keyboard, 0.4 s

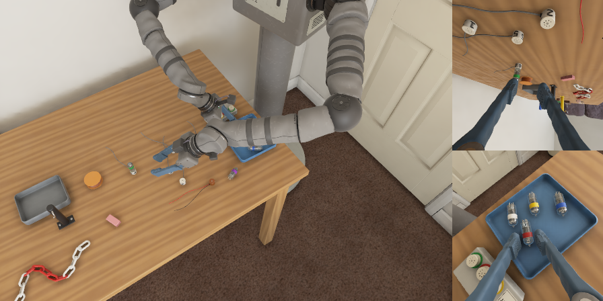R 27 1004 748, 58 82 -1, -1 0 -100, 27. L -225 928 550, -77 64 1, -1 0 -100, 37. Camera 1030, -1 84 55, 100 1 0

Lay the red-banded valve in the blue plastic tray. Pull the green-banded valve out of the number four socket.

R> a3 r6 k1 q1 j1
